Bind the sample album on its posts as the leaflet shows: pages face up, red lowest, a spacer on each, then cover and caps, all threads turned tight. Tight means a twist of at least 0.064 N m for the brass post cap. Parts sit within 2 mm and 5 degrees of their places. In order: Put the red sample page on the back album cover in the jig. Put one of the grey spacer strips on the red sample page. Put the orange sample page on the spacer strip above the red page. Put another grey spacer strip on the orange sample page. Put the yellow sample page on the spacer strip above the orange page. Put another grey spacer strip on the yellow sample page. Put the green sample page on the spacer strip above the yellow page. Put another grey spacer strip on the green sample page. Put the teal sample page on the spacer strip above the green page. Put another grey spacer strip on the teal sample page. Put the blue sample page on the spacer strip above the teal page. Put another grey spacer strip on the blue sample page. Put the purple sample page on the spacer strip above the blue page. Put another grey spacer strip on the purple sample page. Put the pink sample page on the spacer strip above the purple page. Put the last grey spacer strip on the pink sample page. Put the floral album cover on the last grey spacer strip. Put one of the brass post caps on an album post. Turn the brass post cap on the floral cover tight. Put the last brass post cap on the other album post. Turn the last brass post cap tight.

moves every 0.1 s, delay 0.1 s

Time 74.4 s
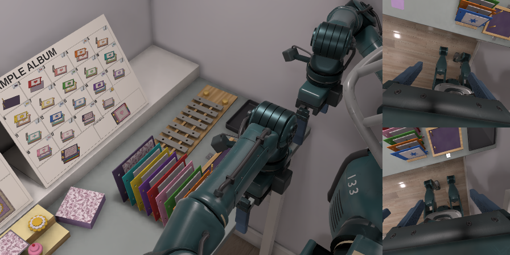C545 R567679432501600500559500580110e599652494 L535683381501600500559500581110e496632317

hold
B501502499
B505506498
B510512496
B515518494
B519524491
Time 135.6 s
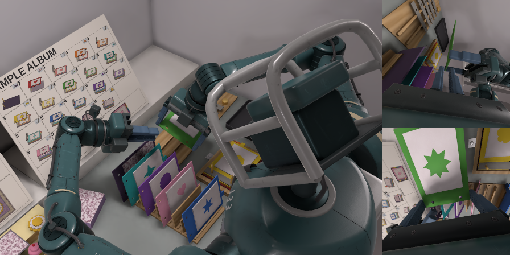C545 R494722466463592508582537455104e585671488 L478715460588536532542410488014e444692370

R532516491497505488500 L458500481511504514500
R539523488496506486500 L458501481510504515500
R541526488495506485500 L458500481510504515500e488489483
R540526488495505485500 L459499482510504514500e489487483
R538526489496505486500 L459500481510504513500
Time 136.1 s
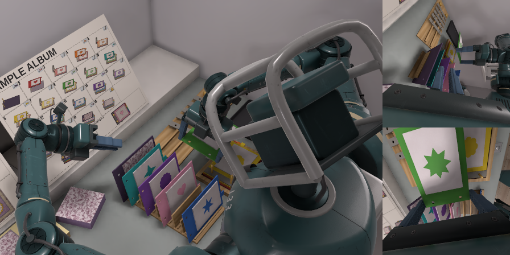C545 R511731461483598504583516446104e590672487 L456715450579552534561427469014e437687361

R530524491497504489500 L465500484509503512500
R518521494498502493500e503504500 L474500489506502509500
R508514497499501496500 L484500494504501505500
R503506500
L499500499500500501500
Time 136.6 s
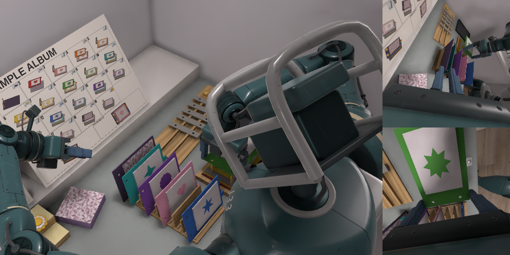C545 R525742457500600500581500441104e592675487 L439715443570560539571445457014e434684355

R500500500
hold
R499502500
R499507500500499501500
R500509500
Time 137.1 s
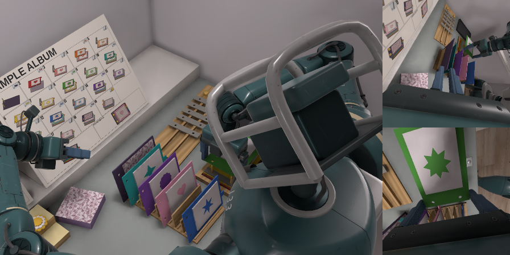C545 R525743457501600500581499441104e592675487 L439715443569561539572446456014e433683355

R500508501
R500507501
R500508500
R500507500
hold
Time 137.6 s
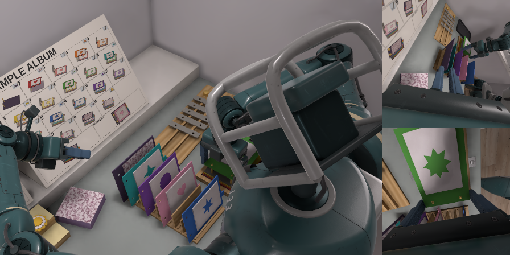C545 R525747457500600500581500442104e592677487 L439715443569561539572446457014e433683355

hold
hold
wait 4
R500505500
R500510500
R500512500
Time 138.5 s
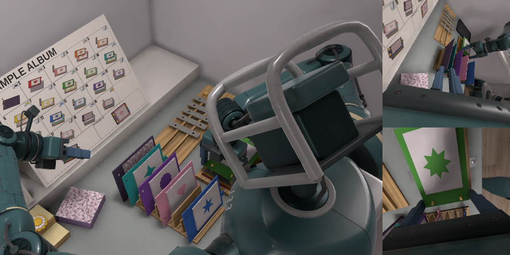C545 R525749457500600500581500442104e592678487 L439715443569561539572446457014e433683355

R500510500500500500510
R500506500
hold
hold
R500498500
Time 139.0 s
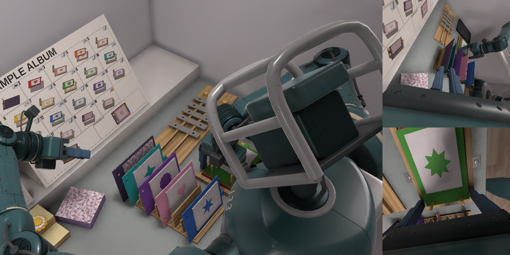C545 R525753457500600500581500442110e592680487 L439715443569561539572446457014e433683355

R500488500
R499476501
R494470511
R489472523
R482482536500499500500
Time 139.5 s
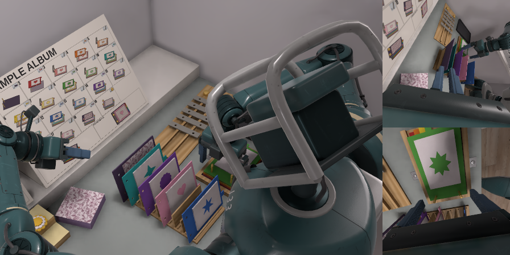C545 R524745459500600500581500442110e593677487 L439715443569561539572446456014e433683355

R477494545e487494501
R475501549500499500500e485495502
R474502550500498500500 L500501499
R474502549 L504505495502501502500
R474502549501498500500 L508506491505502506500
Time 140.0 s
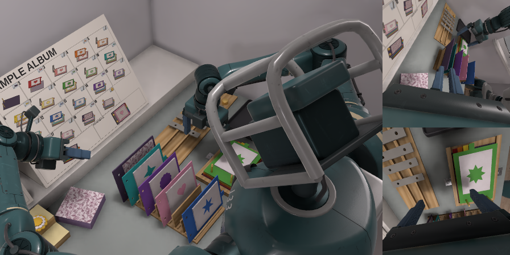C545 R512741482500600499583499444110e586674488 L439715443569561538572446457014e433684354

R474507547501498501500 L512513484507503509500
R475512543501498501500 L516517479509503512500
R482517530 L519520478509503513500e493507459
R491519515501499500500 L522522481509503512500e496506465
R497514506 L524525491508503510500
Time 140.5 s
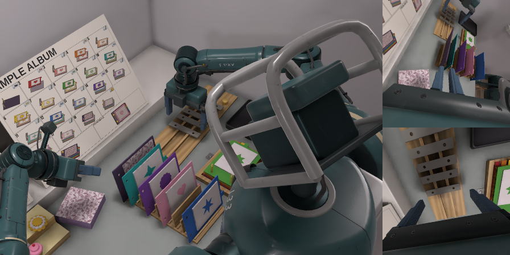C545 R500745505500600499584499446110e572677487 L446722434560567544578465447014e430688337

L524526500506503507500
R500501500 L519522506
L514517507501501501500
L507509505
hold
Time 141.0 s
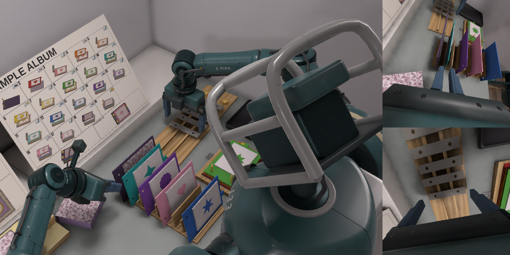C545 R499749506500600500585500447110e570678487 L457734434554569548578479442014e430693333

hold
hold
hold
L504505504
R500501500 L508511509
R500509500 L512515511
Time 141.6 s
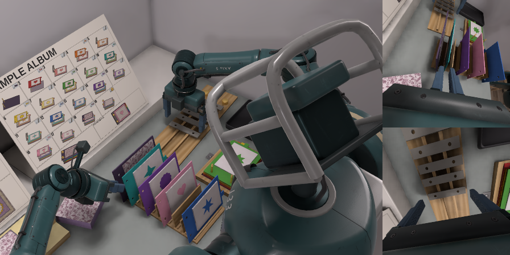C545 R499749506500600500585500447110e570678487 L459736435554569548578479442014e431694334

R500516500 L512515511
R500518500 L511514509
R500515500 L508511507
R500509500 L504506504
L502502502
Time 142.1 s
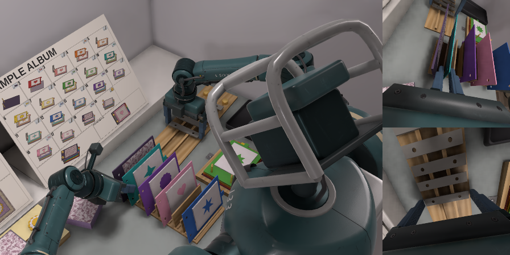C545 R499756506500600500585500447110e569681486 L464743440554569548578479442014e433698339

hold
R500500499
R500500499500500500486 L500500500500500500486
R500500500
hold
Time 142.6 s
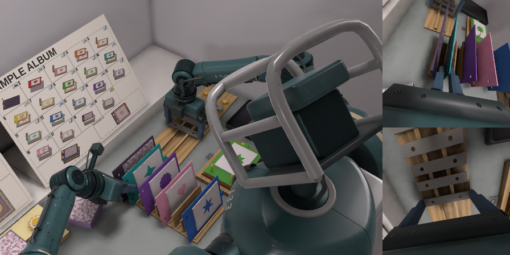C545 R499756506500600500585500447105e569682486 L464743440554569548578479442008e433698340

hold
hold
hold
hold
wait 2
R500489500 L495491496e496492497
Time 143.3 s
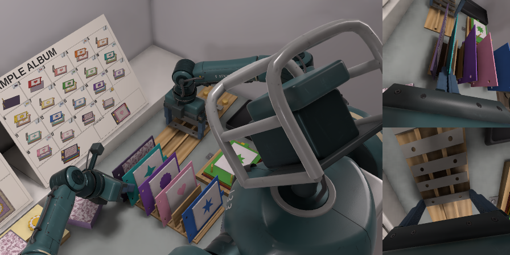C545 R499756506500600500585500447104e569682486 L464743440554569548578479442002e433698340

R501476498 L489479493
R506466490 L483466489
R513465479500501500500 L479459487
R520474466500502500500 L477455486
R525486457500503499500 L477455486499500500500
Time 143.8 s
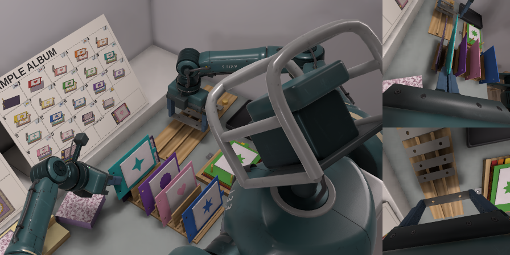C545 R503742500499600501584501446104e575676487 L456728435554569548579479442002e430692335

R526494453e527494500 L477458489498500498500e495479493
R526497452499502499500e523495500 L476463494497499495500e496479503
R525498452e520497499 L479480506494498491500e500489517
R525499452499502499500 L484498517491497488500
R524501453 L486508523489496486500
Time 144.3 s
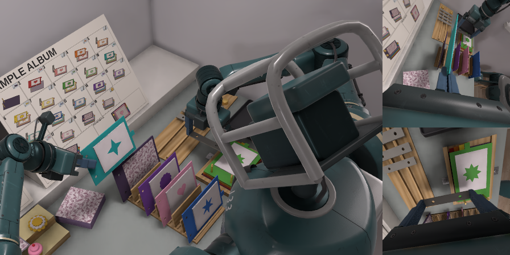C545 R516739474500600501582501443104e588673487 L445711434560567544577468445002e428682335

R523503456499501500500 L487509523489496487500
R517507466499501500500 L490507518492497490500
R510511478 L493505512495497493500
R504509490 L496502506
L498501502499499499500
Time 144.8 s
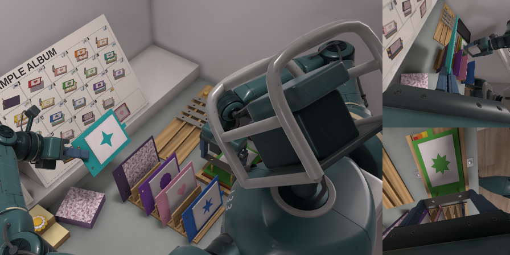C545 R525742457500600500581500441104e593675487 L439715443570561538571446456002e433683354

hold
L500500500
hold
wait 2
R500504500
R500508500
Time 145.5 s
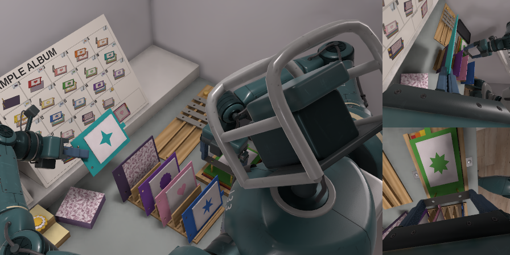C545 R525743457500600500581500441104e593676487 L439715443570561538572445456002e434683355

R500509500
R500508500
R500508500
R500508500501501500500
hold
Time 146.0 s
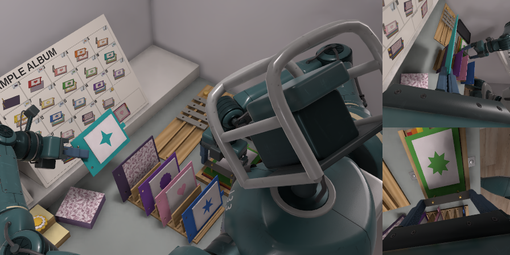C545 R525747457500600500581500441104e592677487 L439715443570561538572445456002e434683355

hold
R500500500
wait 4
R500505500
R500510500
R500512500
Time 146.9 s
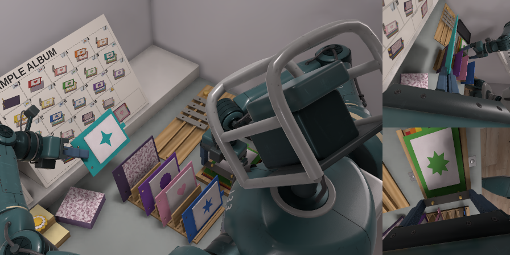C545 R525749457500600501580500441104e592679487 L439715443570561538572445456002e434683355

R500510501500500500510
R500506500
hold
hold
R500498500
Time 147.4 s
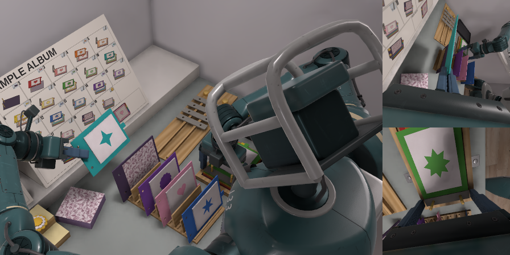C545 R525753457500600501580500441110e591680487 L439715443570561538572445456002e434683355

R500490500
R500479500e502488501
R500466500
R498457501500499501500 L502500501
R495453502501498503500 L512501505498499497500
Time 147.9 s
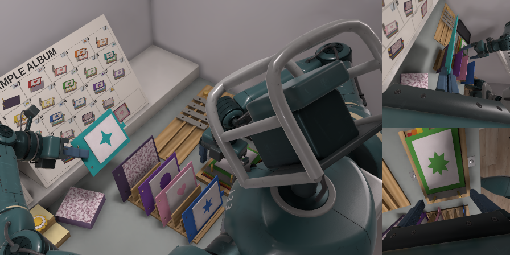C545 R525744457500600501580500440110e592676487 L439715443570561538572445456002e434683355

R490453503501498505500 L524502510495499494500
R482456505502497508500 L537504515493498490500
R474459508503496511500 L546504520492497488500
R468466510504495513500 L551505522491496487500e510510516
R465474510505494514500e494491500 L552504522490496486500e512509518
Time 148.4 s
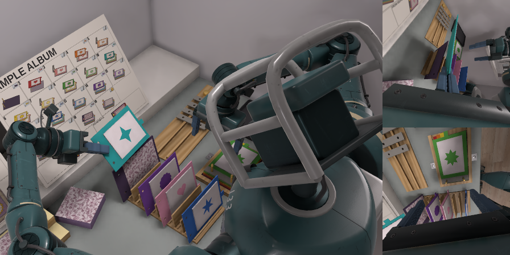C545 R517720459488599504582512445110e593668487 L454716449576555535565433465002e436687360

R465482510505494515500e494495500 L551504521490496486500e513510519
R466488510504494514500e493499500 L551504522490496486500
R473498508502496510500 L551504522491496487500
R481506505501498506500 L549505521491497487500
R491507502 L538502516493497490500
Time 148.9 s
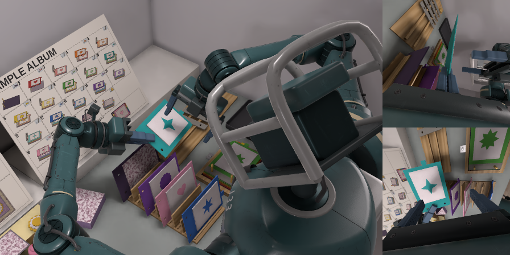C545 R498712465463593508582536455110e588667487 L484719462586539532545412485002e447694372

R498503501501500501500 L526502511495498493500
R500500500 L513501506
hold
L500499500500500500500
hold
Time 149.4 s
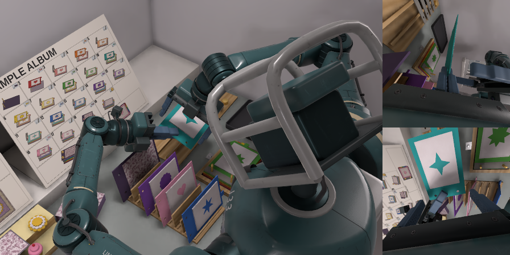C545 R497713465462592509581538456110e588667487 L494719466589534531538408492002e450696375

hold
hold
R498506500
R495512500
R494515501
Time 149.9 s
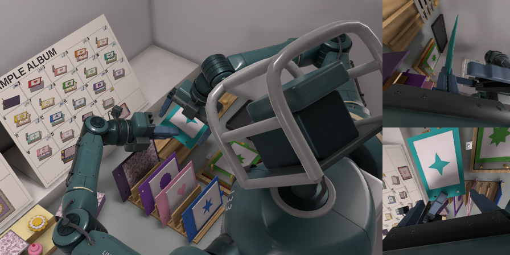C545 R497715465462592509581538455110e588667487 L494719466589534531538408492002e450696375

R494514501
R495513501
R496510501
R497505500
R499502500
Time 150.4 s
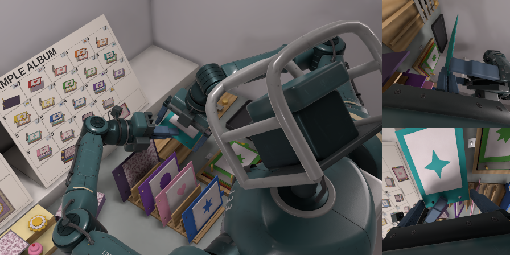C545 R494721466462592509581538456110e585670488 L494719466589534531538408492002e450696375

hold
R501500500500500500486
hold
hold
hold
L499500500500500500512
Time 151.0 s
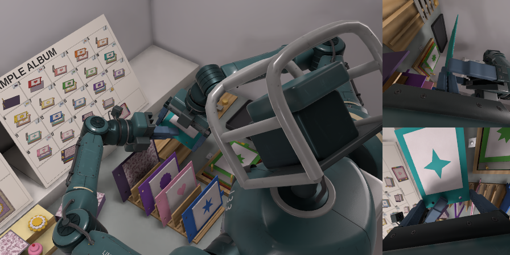C545 R494722466462592509581538456104e585671488 L494719466589534531538408492002e450696375

hold
L500500500
hold
L499500500
L491497497
L480493492
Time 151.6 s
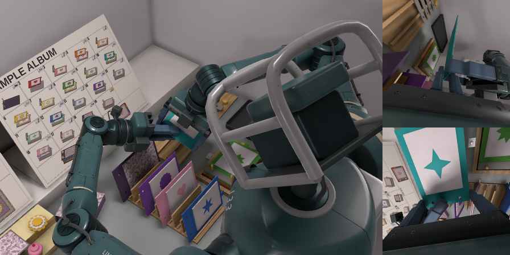C545 R494722466462592509581538456104e585671488 L493719466589534531538408492014e450696375

L470489485501500502500e484490486
R501500500 L465489478503501504500e480489479
R507501498499501497500 L469493471507502508500e476491470
R516505495498503494500 L477498466509503512500e476495464
R527513492497504490500 L482500464510504514500e478496461
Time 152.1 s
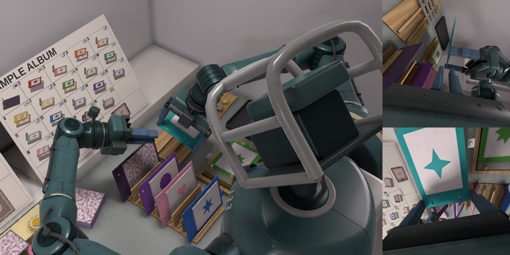C545 R495722465464593509582536455104e585670488 L479715457587538532544411486014e441692366

R536520490496505487500 L482500464510504514500e481495461
R541525489496506485500 L481500464510504514500e483493461
R541525489496506485500 L481499464510504514500
R539526489495505485500 L482500464510505514500
R535526491496504487500 L483499466510504513500
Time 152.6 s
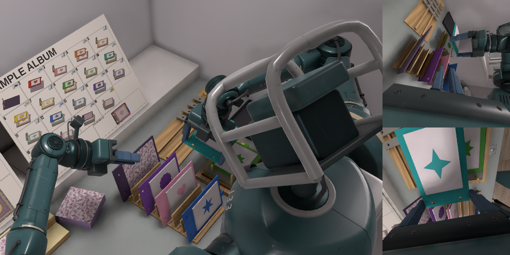C545 R516733459488599504582512444104e591673487 L468715436576554536565432466014e430689340

R524523494497503491500 L486500474507503510500
R513518496499502495500 L491500482505502507500
R505510499 L496500491
hold
R500499500500500500500 L500500500500501500500
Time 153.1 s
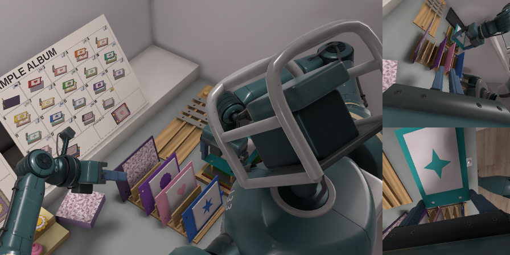C545 R525742457500600500581500441104e593676487 L463715425569561539572446457014e429688330

hold
hold
R500505501
R500510502
R500510501
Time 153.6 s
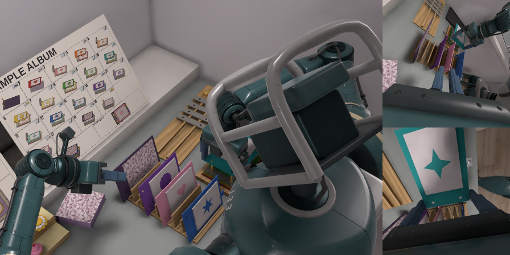C545 R525743457500600500581500441104e593676487 L463714425570561538571446456014e429688330

R500508500
R500508500
R500508500
R500505500
hold
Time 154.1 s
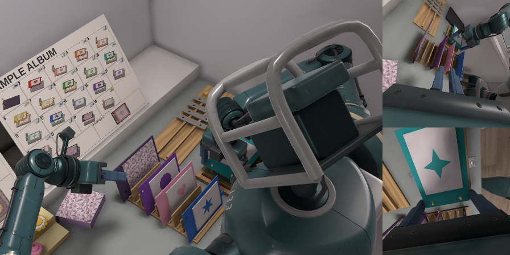C545 R525748457500600500581500441104e592678487 L463715425570561538571446456014e429688330

hold
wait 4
R500507500
R499512500500500500510
R500510500e497501500
hold
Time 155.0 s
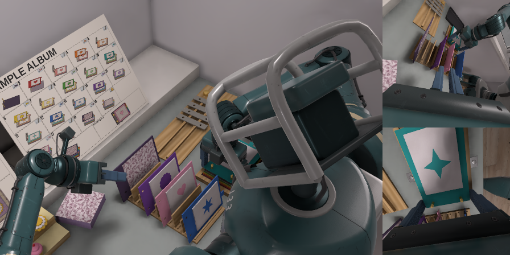C545 R525751457500600500581500441109e592679487 L463715425570561538571446456014e429688330

R500500500 L500500500
R500498500
R500489500
R499479502
R496474511
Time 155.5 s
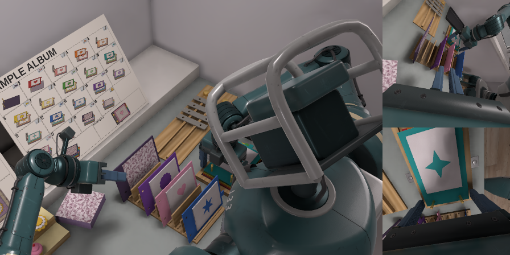C545 R525750457500600500581500441110e592678487 L463715425570561538571445456014e429688330

R492475522500499500500
R487484534
R483494543500499500500
R482500548500499500500
R482501548500498500500 L501501499
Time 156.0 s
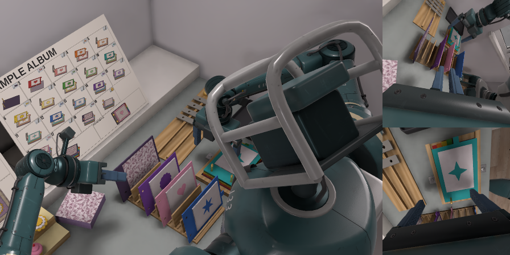C545 R520740471500600500581500442110e592674487 L463715425570561538571446456014e429688330

R483501547e485496502 L506503494501500502500
R482501548 L513506487503501505500e499498483
R483501548501499501500e481501501 L522509478506502507500e500496474
R484503547500498501500 L528511472507503509500
R486510545500498500500 L532515469507503510500
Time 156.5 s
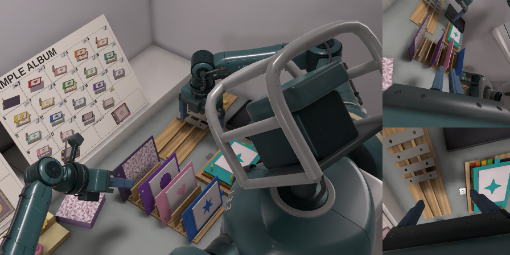C545 R510741499500600500583500444110e582674488 L470718418566564541575454452014e429687320

R487513542501498500500 L532515470508503510500
R491516528 L532516472508503510500
R496517514501499501500 L532518477507503509500
R499512505 L531521488505502506500
L528523498503501504500
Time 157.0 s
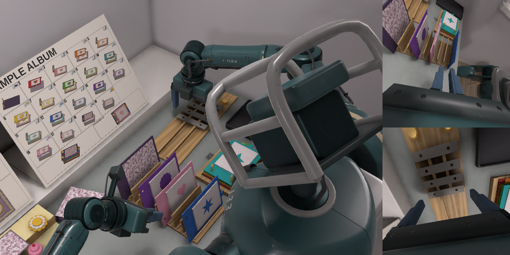C545 R505748514500600500585500447110e573678487 L486725405556568546578474443014e431688309

R499501500 L521520504
L514515506e499506514
L507508505500500501500e499503509
L502503502e500501504
hold
